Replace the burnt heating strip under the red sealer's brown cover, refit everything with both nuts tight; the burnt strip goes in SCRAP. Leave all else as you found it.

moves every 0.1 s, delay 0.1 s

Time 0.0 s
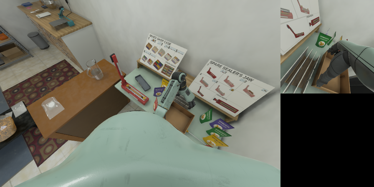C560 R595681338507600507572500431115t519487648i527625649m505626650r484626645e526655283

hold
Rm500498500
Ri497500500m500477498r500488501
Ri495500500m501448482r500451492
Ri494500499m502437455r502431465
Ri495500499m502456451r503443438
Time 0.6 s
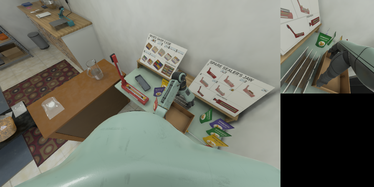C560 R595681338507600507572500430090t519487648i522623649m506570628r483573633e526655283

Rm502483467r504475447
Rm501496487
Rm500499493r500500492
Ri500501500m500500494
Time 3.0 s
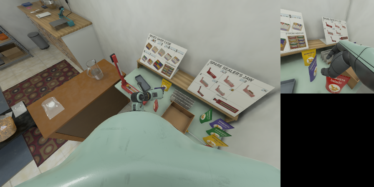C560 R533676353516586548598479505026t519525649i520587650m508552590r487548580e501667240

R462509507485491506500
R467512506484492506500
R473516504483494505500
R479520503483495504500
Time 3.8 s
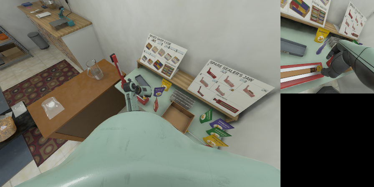C560 R512691354501600505597498526026t519525649i520587650m508552590r487548580e498665260

R496508500494499501500
hold
hold
R500501500
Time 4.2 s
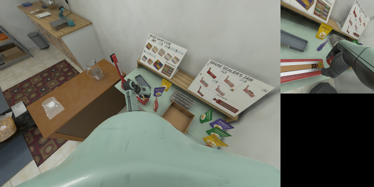C560 R511693353500600500596500527026t519525649i520587650m508552590r487548580e497665262

R501506501
R502512502500499500500
R502515501
R502515501501499500500
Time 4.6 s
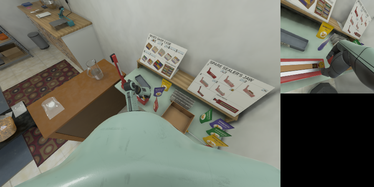C560 R511698354500600500596500528026t519525649i520587650m508552590r487548580e498665261

R501514500
R501513499
R500511500
R500510500
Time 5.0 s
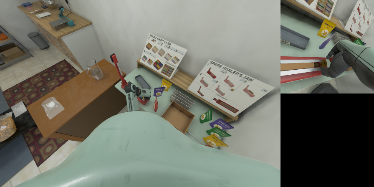C560 R512703354500600500596500528026t519525649i520587650m508552590r487548580e498666259

R500506500
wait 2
Rt500502500i500499500
Rt500505500i500496500
R500499501t500505500i500496500
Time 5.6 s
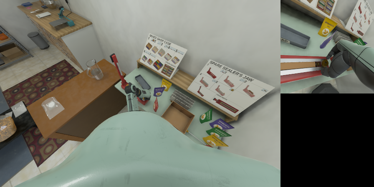C560 R512705354500600500596500528025t519526649i520587650m508552590r487548580e498666258

Rt500505500i500496500
Rt500504500i500496500
Rt500504500i500496500
Rt500504500i500495500
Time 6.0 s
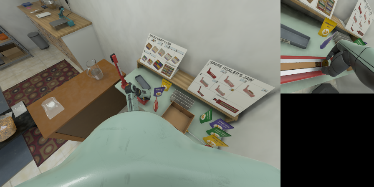C560 R512705354500600500596500528016t520532649i520582650m508552589r487548580e498666258

Rt500504500i501495500
Rt500499500i501495500
Rt500501500i500499500
Rt501510497i501491497m500500498r500500498
Rt502520494i503482494m500500496r500500496
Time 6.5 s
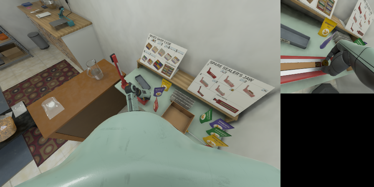C560 R512705354500600500596500528011t520534649i521577650m508552589r487548579e498666258

Rt502525492i504476492
Ri504477492m500500496r500500496
Ri504476492m500500496r500500497
Rm500500496r500500497
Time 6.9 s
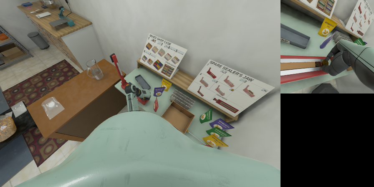C560 R512705354500600500596500528009t519536648i522576650m508553584r487548574e498666258

Rm500500496r500501497
R499500501500498500500
R499500501500497500500t503524492m500500496r500501497
R499500501500497501500
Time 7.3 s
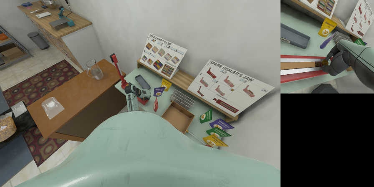C560 R512705354500600500595499530009t520536648i522576650m508553579r487550571e498666258

Rm500501497r500501497
hold
R499500501500500500500
Rt503528490i503472489r499501500
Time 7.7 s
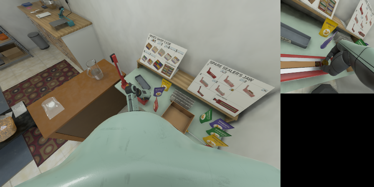C560 R512705354500600500595500531009t520536648i522576650m508554576r487551568e498666258

R499500501500497500500t504534487i505467485
R500500500500495500500t505535486i507466485r500501500
R500499500500494500500
R500500501500493500500
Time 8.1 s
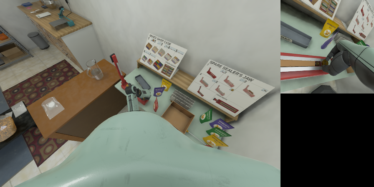C560 R512705354500600500593500536009t521537648i521576650m508554576r486552568e499666256

R500500501500493500500
R499499501500494500500
R499500501500493500500
R499500501501493501500
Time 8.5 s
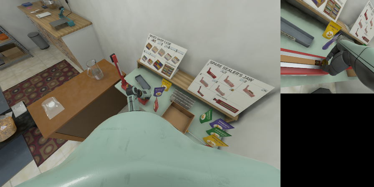C560 R512705354501600499589500545009t523537648i521576650m508554576r486552568e499666254

R499500501501493501500t500534486
R499500502500493500500
R499499502500492500500
R499500501500491500500
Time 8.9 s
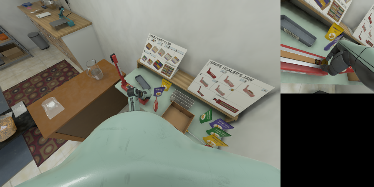C560 R512705354500600500584500554009t523537648i521576650m508554576r486552568e500667251

R499500501501491500500
R499500501501492500500
R499500501500491500500t498534486i507465484
R499500501500490500500
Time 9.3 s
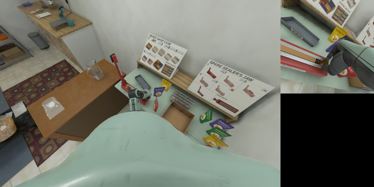C560 R512705354500600500577500564009t524537648i521576650m508554576r486552568e500667248

R500500500500490501500
R500500500500490501500
R499500500500489500500t496534486
R499500500500487500500
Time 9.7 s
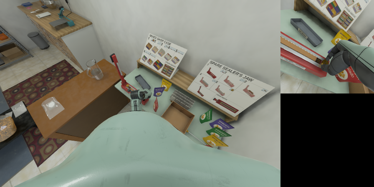C560 R512705354500600500566500575009t525537648i521576650m508554576r486552568e501667245

R499500501500486500500
R499500501500486500500t494534486
R499500500501491500500
hold
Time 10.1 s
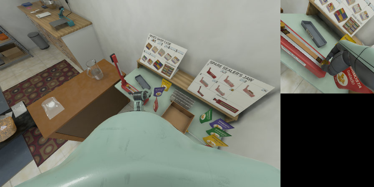C560 R512705355500600500552500585009t523537648i521576650m508554576r486552568e501667242

hold
R500500500500492500500t495531488i506467486
R500500500500484500500t494525491i505472489
R500500500500481500500t494522492i504476491
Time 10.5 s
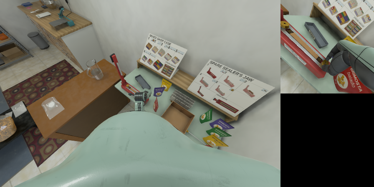C560 R512705355500600501542499591009t520537648i521576650m508554576r486552568e501667241

R500500500499481500500t496519493i504478492
R500500499500482501500t496518494i504480493
R501500499500482501500t497516495i504481494
R500500499500482500500t498515496i503483495
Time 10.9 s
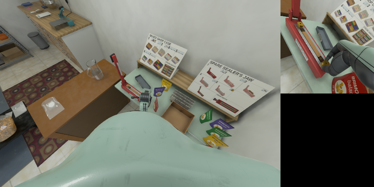C560 R512705355500600500515500599009t518536648i522576650m508554576r486552568e501667241

R500500499500483500500
R500500499500489500500t499514496i501484495
hold
Ri502485495
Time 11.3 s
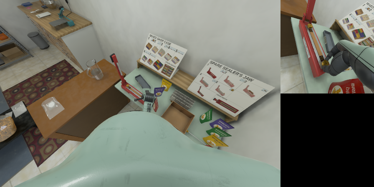C560 R512705355500600501498499600010t517536648i521577650m508554576r486552568e502667242

Rt500513496
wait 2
Rt500509498i501488497
Rt500503499i500496499
Rt500499500i500501500
hold
Rt500499500
Ri500500499
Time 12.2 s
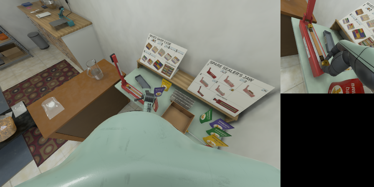C560 R512705355500600501499499600013t518535648i521580650m508554576r486552568e502667242

Rt500497500i500502500
Rt500493500i499507500m500499504r500499503
Rt501491500i498509500m500499508r500499506
Ri499505500m500498509r500499506
Rm500500507r500499506
Rt501499500m500500505r500498505
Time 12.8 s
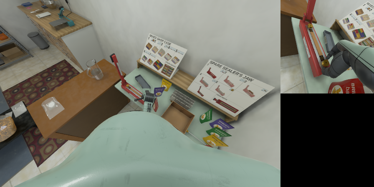C560 R512705355500600501499499600025t518526648i520588650m508552585r487550574e501667242

Rr500498505
Rt501500501m500500502r500499503
Ri499500500
hold
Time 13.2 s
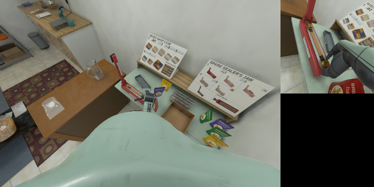C560 R512705355500600501499499600025t519525649i519588650m508552589r487548580e501667242

hold
R500496500
R500492500
R500491500
R500492501
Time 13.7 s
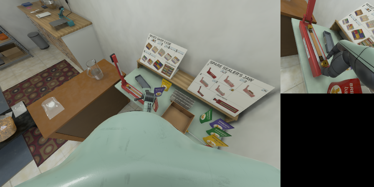C560 R512702355500600501499499600025t519525649i519588650m508552589r487548580e502667242

R500492501499500500500
R499492501499501500500
R497493503500503500500
R495496504500504500500
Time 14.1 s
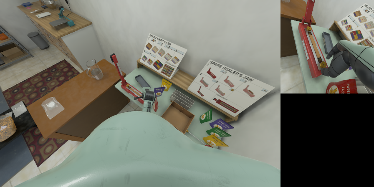C560 R511699355500600500501500600025t519525649i519588650m508552589r487548580e502667244

R491498507500507500500
R487499511500511500500
R483500515500514500500
R480500517500516500500
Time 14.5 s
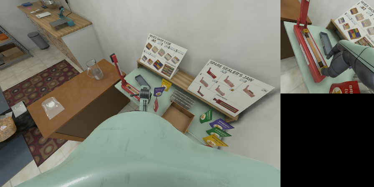C560 R506698360500600500517500599025t519525649i519588650m508552589r487548580e502667248

R479500518500517500500
R478499518500517500500
R478500518500517500500
R479500518500517500500
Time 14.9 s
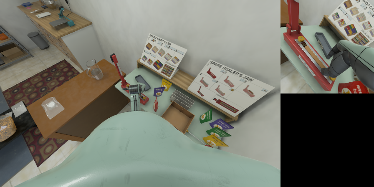C560 R496698368500600500542500591025t519525649i519588650m508552589r487548580e499666257

R479500518500518500500
R479499518500518500500
R478499519500517500500
R478500519500517500500
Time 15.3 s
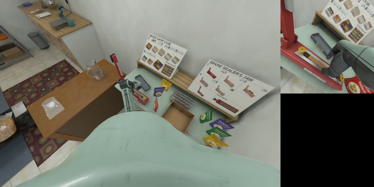C560 R486698376500600500565500576025t519525649i519588650m508552589r487548580e493662270

R479500518500517500500
R479499518500517500500
R479499518500517500500
R478500518500517500500
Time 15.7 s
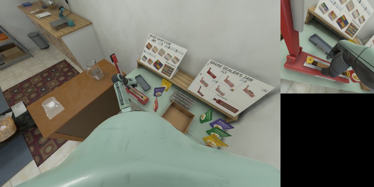C560 R477698384500600500583500555025t519525649i519588650m508552589r487548580e484656284

R480500517500516500500
R482499515500514500500
R486499512500511500500
R490499509500508500500
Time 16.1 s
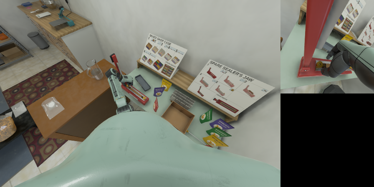C560 R469698391500600500593500536025t519525649i519588650m508552589r487548580e476646297

R495500504500505500500
R499500501
hold
hold
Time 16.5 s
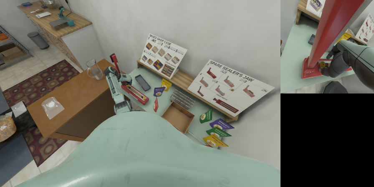C560 R468698392500600500595500531025t519525649i519588650m508552589r487548580e475644300

R500506500
R500511500
R500511500
R500509500
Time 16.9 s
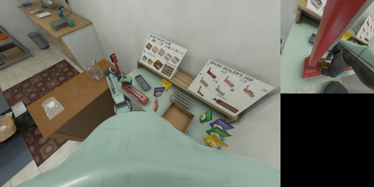C560 R468702392500600500595500531025t519525649i519588650m508552589r487548580e475644300

R501507500
R501507500
R500504500
hold
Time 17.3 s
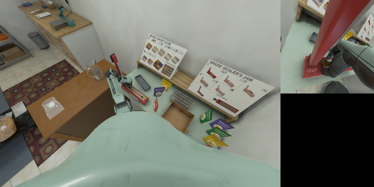C560 R468705392500600500595500531025t519525649i519588650m508552589r487548580e475644300

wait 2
Rt500504500i500497500
R500501500t500506500i500495500
Rt500506500
Rt500505500i501495500
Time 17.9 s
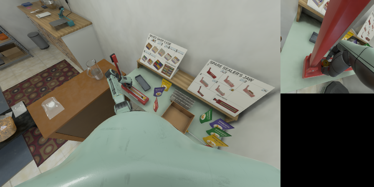C560 R468705392500600500595500531018t520531649i520584650m508552589r487548580e475644300

Rt500505500i501495500
Rt500505500i501495500
Rt500501500i500495500
Rt500499499i500495500
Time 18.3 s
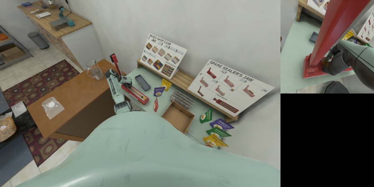C560 R468705392500600500595500531012t520534649i521578650m508552589r487548580e475644300

Rt500506498i500496499
Rt501517496i502487496m500501497r500500497
Rt502526492i503479492m500500496r500500496
Rt503527492i504477492m500500496
Rm500500496r500500497
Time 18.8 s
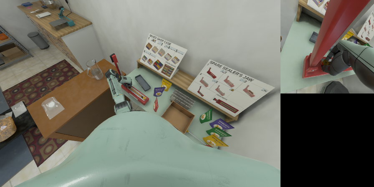C560 R468705392500600500595500531009t519537648i521577650m508552585r487548576e475644300

Rm500500496r500500497
Ri504477492m500500496r500500497
Rt503525491m500500496r500501497
R500500501500499500500m500500496r500501497
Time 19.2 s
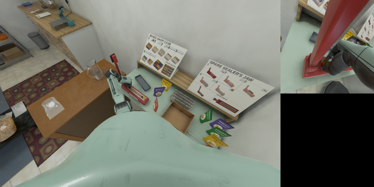C560 R468705392500600500595500531009t519537649i521577650m508553580r487549572e475644300

R500499501500498500500
R501499501500497500500m500501497r500501497
hold
hold
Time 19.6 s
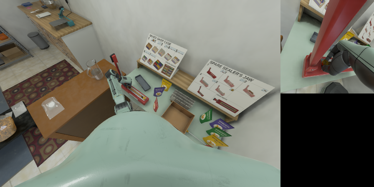C560 R468705392500600500594500534009t520537648i521577650m508553576r487550569e475645299

R500500501501498500500t504530489i505473489r500502499
R500499500501496500500t504535486i506467486
R501499500500494500500t504536485i506466485
R500499501500493500500
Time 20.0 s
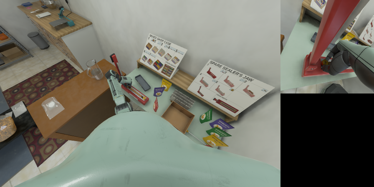C560 R468705391500600500592500539009t521537648i521576650m508554576r487552568e476647297

R500499501500493500500t503536485
R501499501500493501500
R501499501500493501500
R500499501501493500500
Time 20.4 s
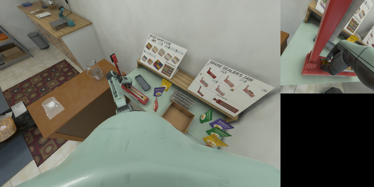C560 R468705391500600499588501548009t522537649i521576650m508554576r487552568e478649294

R500500501501493500500
R500500501500493500500
R500499501500493500500
R500499501500492500500
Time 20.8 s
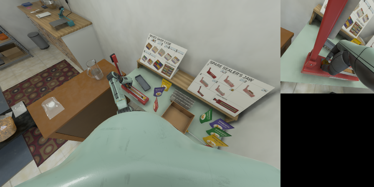C560 R468705392500600500582500557009t523537648i521576650m508554576r487552568e479651292

R500500501500492500500t499536485i506466485
R501500500501492500500
R501499500501491500500
R500499501500490500500
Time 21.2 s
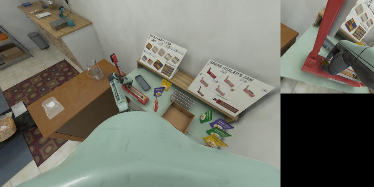C560 R468705392500600500575500566008t524537649i521576650m508554576r487552568e481653289

R500500501500490500500
R500500501500490501500
R500500501500489501500t496536485i506465485
R500500501500488500500
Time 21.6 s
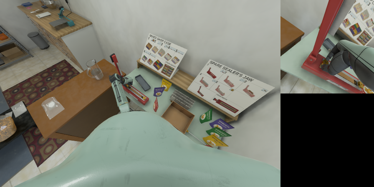C560 R468705392500600500564500577009t524537649i521576650m508554576r487552568e483655286

R500500501500486500500
R500500501500486500500
R500500500500492500500
Rt504535485
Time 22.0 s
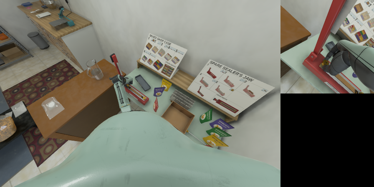C560 R468705392501600500550500587008t517538648i524576650m508554576r487552568e486657283

R501500500500499501500
hold
R501500500500500500500t506535485
hold
